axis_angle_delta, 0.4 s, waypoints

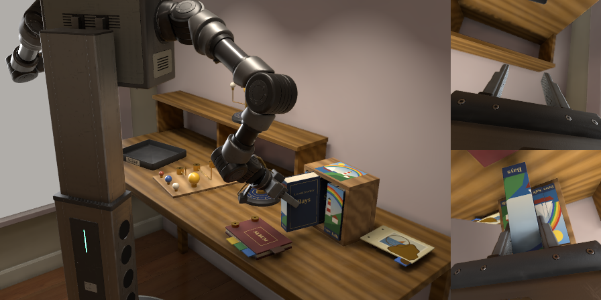R 70 -585 139, 51 -57 -64, 75 66 1, 39. L 551 256 326, 73 -24 -64, 31 95 0, 58. Base. Camera -1219 -858 788, 88 33 -35, 35 -93 0

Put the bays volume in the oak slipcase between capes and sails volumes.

right position: 0.0 0.1 0.4; rotation: -0.74 -0.67 0.02 0.6; gripper: 0.0
left position: 0.1 0.1 -0.1
base: 0.0 0.0 0.0
